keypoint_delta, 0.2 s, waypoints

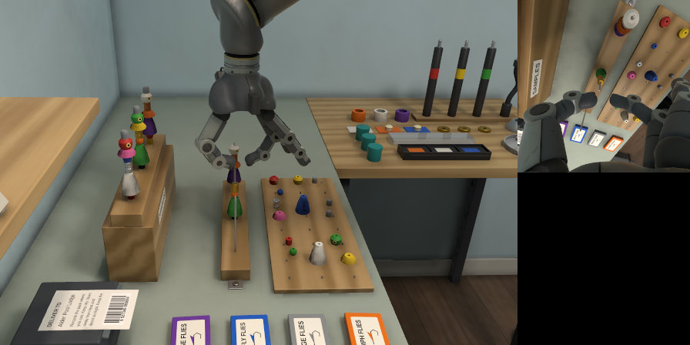R -24 404 822, 0 100 1, 92 0 40, 19, tips 0 -23 158, 30 114 165, 0 19 160, -30 115 165. Camera 538, 1 45 89, 100 -2 0

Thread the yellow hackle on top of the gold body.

R532484483496501493506500507t500497500i500509493m500504500r500508493
